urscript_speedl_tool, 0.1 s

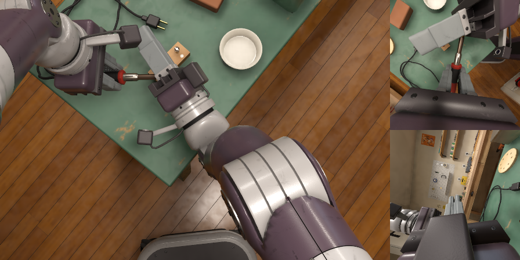R -78 653 252, -56 -14 82, 24 92 31, 2. L -132 682 196, 25 97 0, -6 2 -100, 19. Camera 824, 0 99 16, 100 0 0

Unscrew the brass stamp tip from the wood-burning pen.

speedl(in_tool([0.000, -0.004, -0.002, 0.07, 0.01, -0.05]), a=5) # right
rq_move(255) # right
speedl(in_tool([0.000, 0.000, 0.000, 0.00, 0.00, 0.00]), a=5) # left
rq_move(255) # left
